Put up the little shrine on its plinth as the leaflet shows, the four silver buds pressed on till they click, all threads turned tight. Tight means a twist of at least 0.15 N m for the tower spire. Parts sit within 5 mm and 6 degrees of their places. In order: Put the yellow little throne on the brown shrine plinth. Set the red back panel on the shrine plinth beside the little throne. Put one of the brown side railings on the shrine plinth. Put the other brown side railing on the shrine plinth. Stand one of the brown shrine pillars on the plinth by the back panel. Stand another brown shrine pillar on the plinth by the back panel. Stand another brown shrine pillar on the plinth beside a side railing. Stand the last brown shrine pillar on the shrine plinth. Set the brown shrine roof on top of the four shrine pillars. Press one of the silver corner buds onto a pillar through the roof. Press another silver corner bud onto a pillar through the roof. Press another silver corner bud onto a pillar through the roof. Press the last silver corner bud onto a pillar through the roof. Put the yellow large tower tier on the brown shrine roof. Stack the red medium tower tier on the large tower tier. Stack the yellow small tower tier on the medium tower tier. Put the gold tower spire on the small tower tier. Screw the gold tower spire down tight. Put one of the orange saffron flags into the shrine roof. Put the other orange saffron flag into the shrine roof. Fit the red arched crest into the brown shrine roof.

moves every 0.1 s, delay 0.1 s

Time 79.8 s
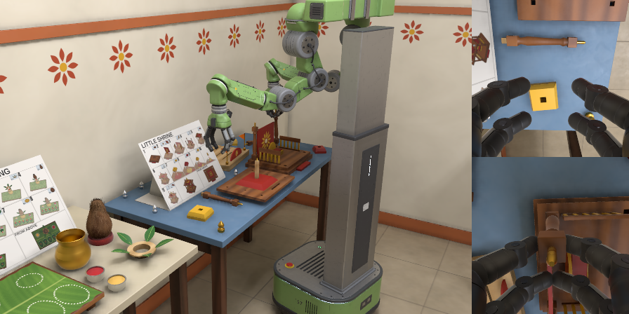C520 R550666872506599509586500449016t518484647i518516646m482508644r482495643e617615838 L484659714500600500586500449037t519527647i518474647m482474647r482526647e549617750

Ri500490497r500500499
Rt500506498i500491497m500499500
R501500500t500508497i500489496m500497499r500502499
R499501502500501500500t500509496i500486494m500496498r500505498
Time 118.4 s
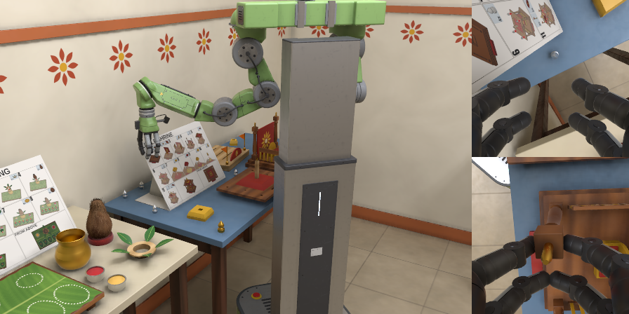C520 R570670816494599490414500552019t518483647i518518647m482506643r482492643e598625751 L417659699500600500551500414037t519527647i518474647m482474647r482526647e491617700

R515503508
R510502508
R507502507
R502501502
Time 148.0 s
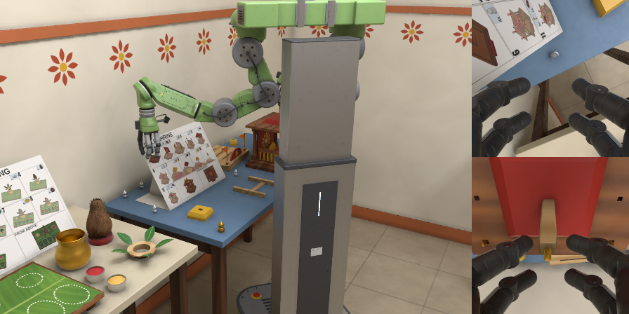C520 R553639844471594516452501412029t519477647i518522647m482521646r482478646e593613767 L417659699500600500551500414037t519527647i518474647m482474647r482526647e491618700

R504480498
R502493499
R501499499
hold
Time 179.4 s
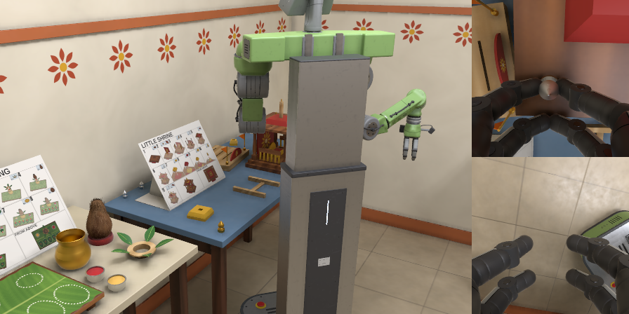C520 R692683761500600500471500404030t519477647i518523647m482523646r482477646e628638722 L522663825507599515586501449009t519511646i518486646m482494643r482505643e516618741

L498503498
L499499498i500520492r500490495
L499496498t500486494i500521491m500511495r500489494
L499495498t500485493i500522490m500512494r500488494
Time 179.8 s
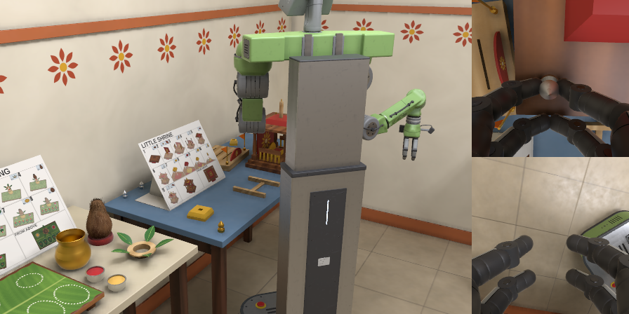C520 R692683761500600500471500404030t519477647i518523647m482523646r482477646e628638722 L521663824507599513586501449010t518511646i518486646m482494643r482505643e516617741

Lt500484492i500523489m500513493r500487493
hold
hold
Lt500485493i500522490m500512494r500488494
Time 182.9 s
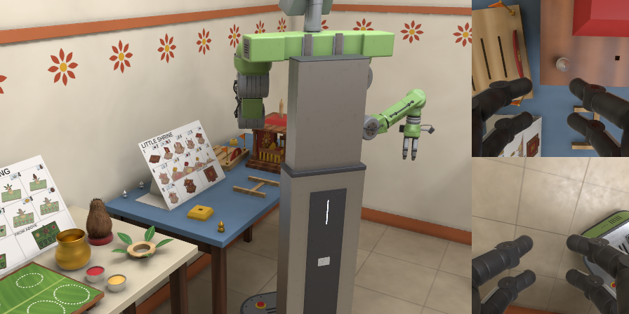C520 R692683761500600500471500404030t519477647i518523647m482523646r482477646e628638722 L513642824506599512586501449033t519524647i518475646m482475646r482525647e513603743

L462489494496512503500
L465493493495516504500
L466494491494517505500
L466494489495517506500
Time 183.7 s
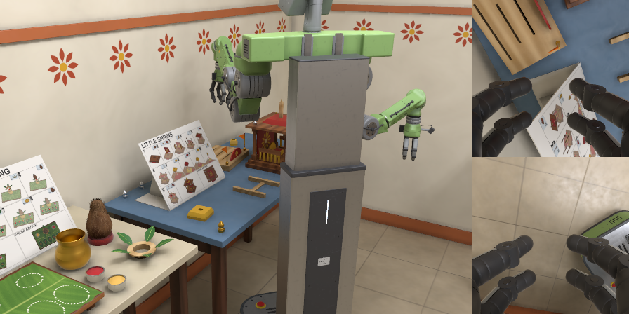C520 R692683761500600500471500404030t519477647i518523647m482523646r482477646e628638722 L480634816497600498558501418033t519524647i518475646m482475646r482525647e500594745

L461499479497517507500
L461500476497517507500
L460500474497517507500
L461500471497517508500
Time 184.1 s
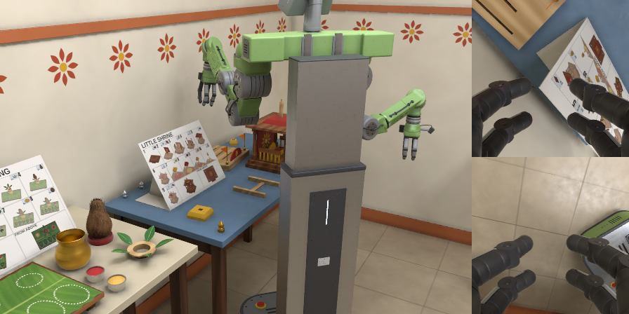C520 R692683761500600500471500404030t519477647i518523647m482523646r482477646e628638722 L463634807486599496534501406033t519524647i518475646m482475646r482525647e496599741

L461501469498518508500
L461502467499517508500
L462502466499517507500e493522477
L463502464499517507500
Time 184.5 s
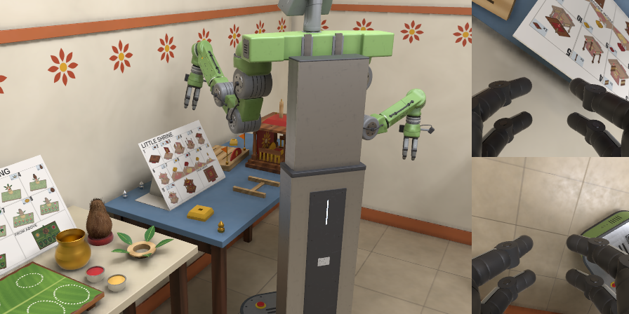C520 R692683761500600500471500404030t519477647i518523647m482523646r482477646e628638722 L446635794474597499508501400033t519524647i518475646m482475646r482525647e492610733

L464503462500517508500
L465503460501517508500e495524470
L466504458501517508500
L468503457501518508500
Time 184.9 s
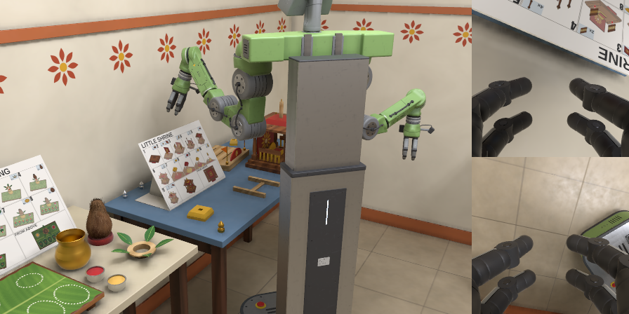C520 R692683761500600500471500404030t519477647i518523647m482523646r482477646e628638722 L430636778465593508482502402033t519524647i518475646m482475646r482525647e489620721

L470504457501518507500
L472505456502517507500
L473506455503517507500
L475506454503517507500
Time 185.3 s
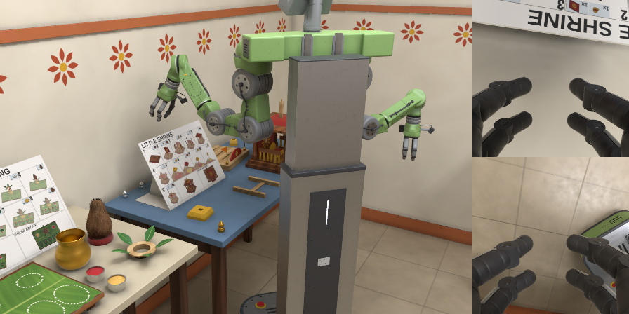C520 R692683761500600500471500404030t519477647i518523647m482523646r482477646e628638722 L416638759458588521457501410033t519524647i518475646m482475646r482525647e487631708

L477506454503517506500
L479507454504517506500
L481507454505517506500
L484508456505517505500
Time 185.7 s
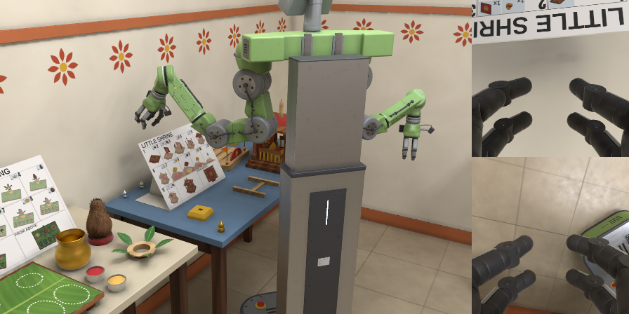C520 R691683761500600500471500404030t519477647i518523647m482523646r482477646e628638722 L406640740458583537435501424033t519524647i518475646m482475646r482525647e486639695

L485509457505518505500
L486510459505518505500
L488512460506517504500
L490515461506515503500
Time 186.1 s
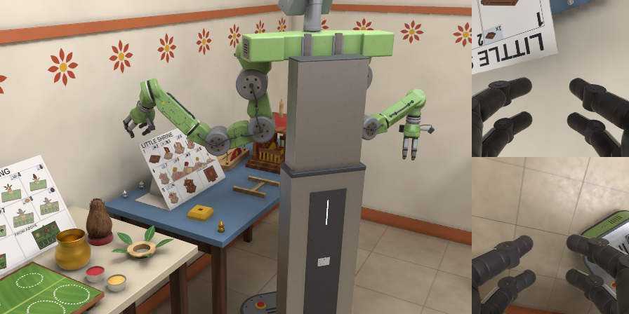C520 R692683761500600500471500404030t519477647i518523647m482523646r482477646e628638722 L400644722464576554417500445033t519524647i518475646m482475646r482525647e484642685

L491519461505512503500
L491529463502507502500
L492538469
L492546483
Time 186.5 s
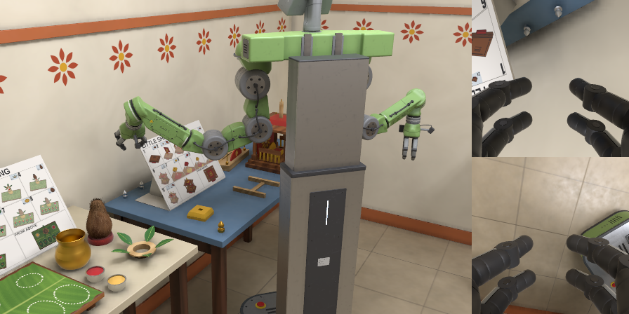C520 R691682761500600500471500404030t519477647i518523647m482523646r482477646e628638722 L396653705472570565408500461033t519524647i518475646m482475646r482525647e481643677

L492550498
L491550512
L491548522
L490546527
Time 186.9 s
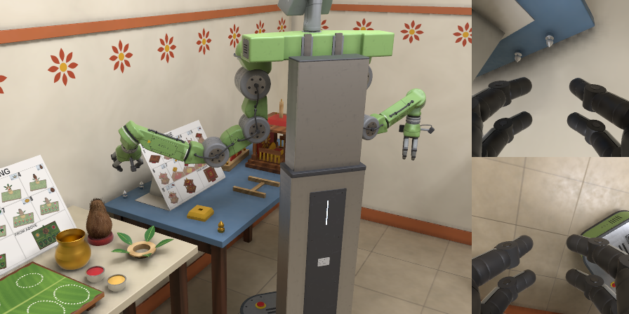C520 R691682761500600500471500404030t519477647i518523647m482523646r482477646e628638722 L392674703473570566408501461033t519524647i518475646m482475646r482525647e482650677

L489544530
L488542532
L488540533
L488535531
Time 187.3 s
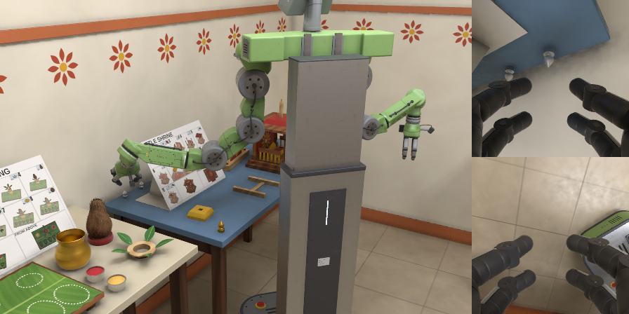C520 R691682761500600500471500404030t519477647i518523647m482523646r482477646e628638722 L387694715473571565408501461033t519524647i518475646m482475646r482525647e480655681

L490528526
L495515516
L499504506
hold
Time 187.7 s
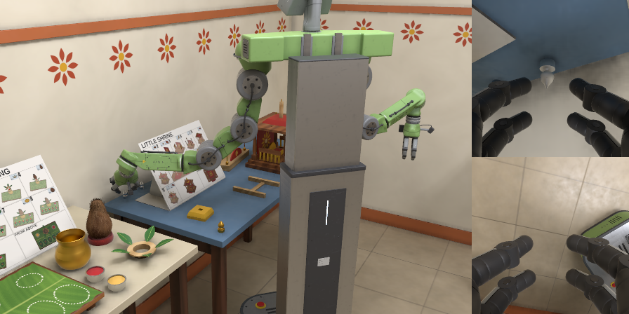C520 R691682761500600500471500404030t519477647i518523647m482523646r482477646e628638722 L382706726473571565408500461033t519524647i518475646m482475646r482525647e476655684

hold
hold
L501500501
hold
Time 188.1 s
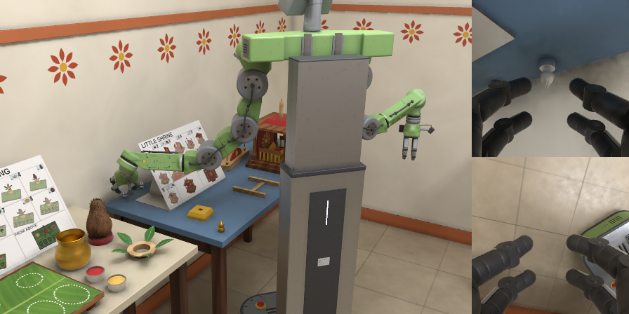C520 R691683761500600500471500404030t519477647i518523647m482523646r482477646e628638722 L382706726472571565408500460033t519524647i518475646m482475646r482525647e477655684

L502499501
hold
hold
hold
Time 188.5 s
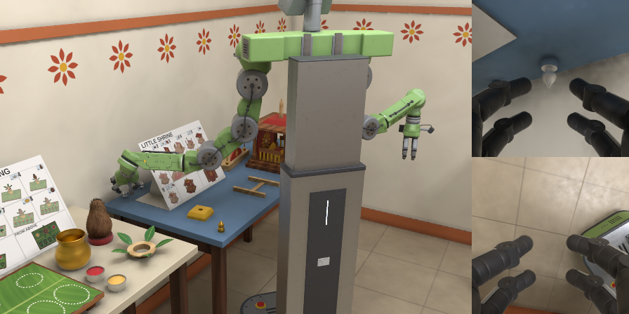C520 R691682761500600500471500404030t519477647i518523647m482523646r482477646e628638722 L383706727472571565408500460033t519524647i518475646m482475646r482525647e477656684

L497509509
L494519517
L494520517500499500500
L495514513
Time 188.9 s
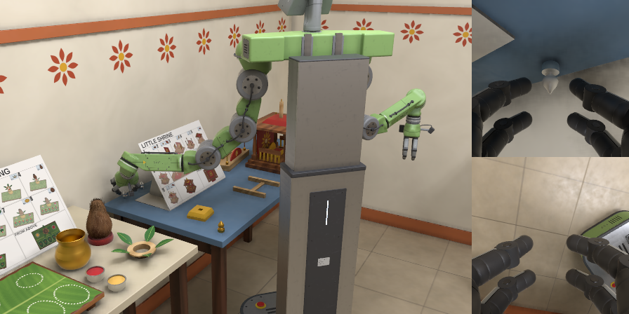C520 R692683761500600500471500404030t519477647i518523647m482523646r482477646e628638722 L382710730472571565408500461033t519524647i518475646m482475646r482525647e475655686

L498507507
hold
hold
hold
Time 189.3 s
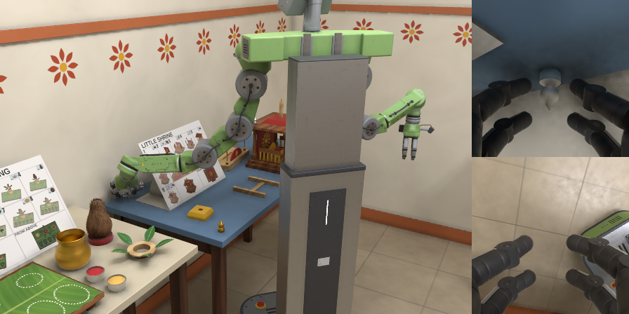C520 R691682761500600500471500404030t519477647i518523647m482523646r482477646e628638722 L380715734472571565408500460033t519524647i518475646m482475646r482525647e473655687

Lt500496500i500502500m500502500r500497500
Lt500491500i500508500m500508500r500492500
Lt500487500i500512500m500511500r500488500
Lt500494500i500512500m500511500r500489500
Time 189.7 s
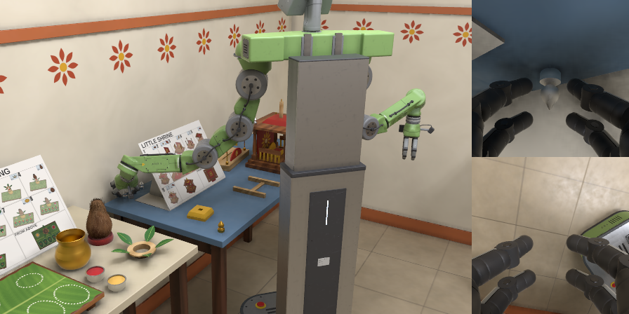C520 R691682761500600500471500404030t519477647i518523647m482523646r482477646e628638722 L380714734472571565408500460027t519521647i518477646m482477646r482522647e473655687

Lt500495500i500505500m500505500r500495500
Lt500499500i500499500m500505500r500496500
Lt500493497i500508497m500506498r500493497
Lt500485493i500522490m500518491r500481491
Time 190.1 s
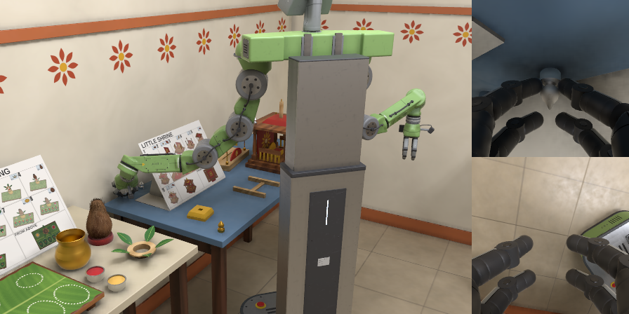C520 R691682761500600500471500404030t519477647i518523647m482523646r482477646e628638722 L380714734471571565408500460014t519514647i518484647m482486646r482513647e473655687

L501498500t500480490i500530485m500524487r500475486
L501488500t500485493i500523489m500514492r500485492
L500475500500501500500t500491496i500513495m500504498r500496498
L500460500500502500500t500493498i500510497m500501500r500499500
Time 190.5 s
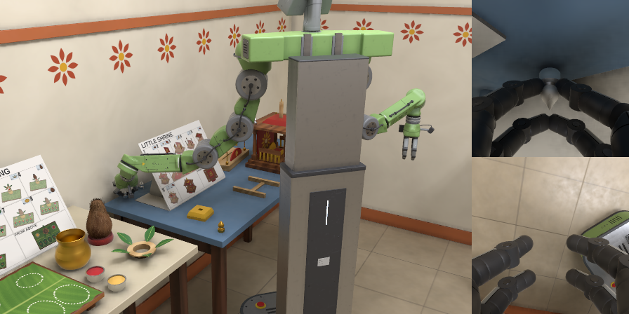C520 R691682761500600500471500404030t519477647i518523647m482523646r482477646e628638722 L380712734471571565409500460009t519512646i518487646m482494643r482504643e474655687

L500449499500503500500t500492497i500512496m500503499r500497499
L500444500500503500500t500490496i500514494m500506498r500494498
L500443501501503499500t500489495i500516493m500507497r500493497
L501443502501504499500m500508497
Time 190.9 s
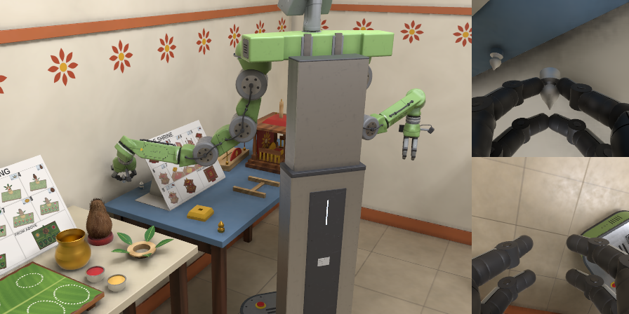C520 R691682761500600500471500404030t519477647i518523647m482523646r482477646e628638722 L380693734473571565407499462010t519512647i518486647m482493644r482505644e474652687

L501443503500504500500t500488495i500517493m500508496r500492496
L503443505500504500500
Re500499500 L505444508500504500500t500489495i500516493e486483504
L508445511500505499500
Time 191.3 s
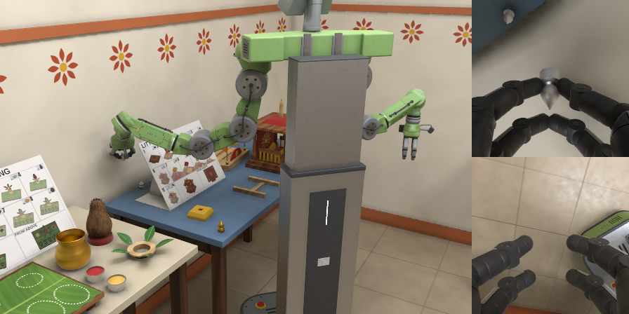C520 R691682761500600500471500404030t519477647i518523647m482523646r482477646e628638722 L381668736476571567406500467010t519512647i518486647m482493644r482505644e469645688

L512446514500505499500i500515493m500507497r500493497
L516449519500505500500
L521453523501505500500
L525457526501505499500
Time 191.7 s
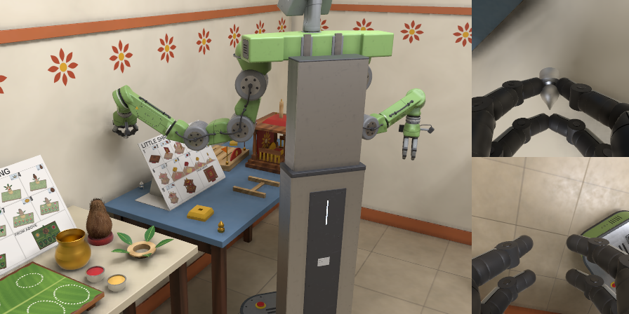C520 R691682761500600500471500404030t519477647i518523647m482523646r482477646e628638722 L386646742481571568404500473010t519512647i518486646m482493644r482505644e465637690

L529462529500505499500i500517493m500508496r500492496
L532467531500505500500
L534471532500505500500
L536474533500505500500
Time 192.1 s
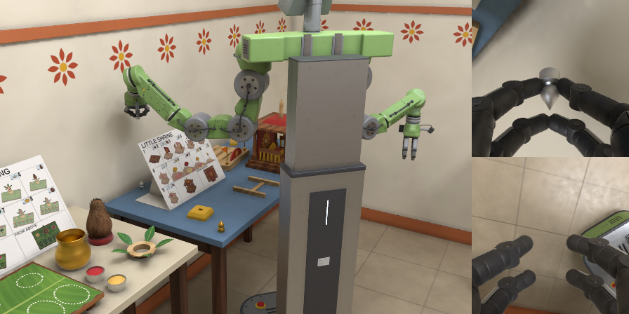C520 R691682761500600500471500404030t519477647i518523647m482523646r482477646e628638722 L398629755485571569402500479010t519512646i518486646m482493644r482505643e467631696

L538476534501505500500
L539480534501504499500t499490496i500515494m500506497r500494497
L540482534500504499500t499489495i500516493m500508496r500493496
L540483534500504500500t500490496i500515494m500506497r500494497
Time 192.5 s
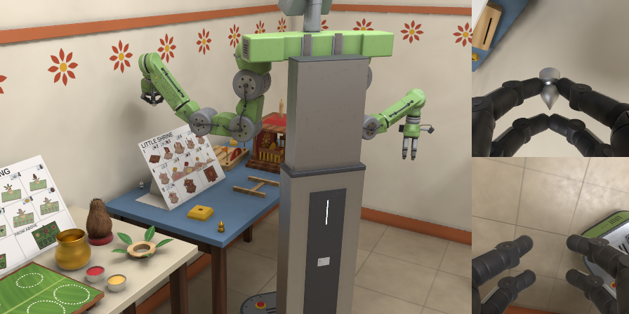C520 R691683761500600500471500404030t519477647i518523647m482523646r482477646e628638722 L414619771490571570401500485010t519512647i518486646m482493644r482505643e472627703

L540485534500504500500t500491496i500513495m500504498r500496498
L541486534500504499500t500495498i500508497m500499500r500501500
L541487534501503499500
L541488534501503500500t500494498m500501500r500499500
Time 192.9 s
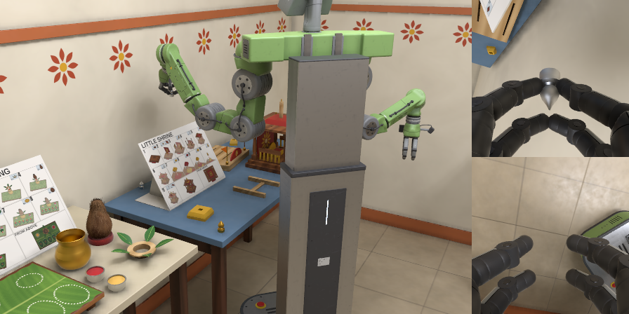C520 R691683761500600500471500404030t519477647i518523647m482523646r482477646e628638722 L431613786494571570400500491010t518512647i518486646m482492644r482506643e478625711

L541489534500503500500t500493497i500510496m500502499
L541490533500503500500m500503499r500497499
L542490533501504500500
L542491533501504500500r500498499
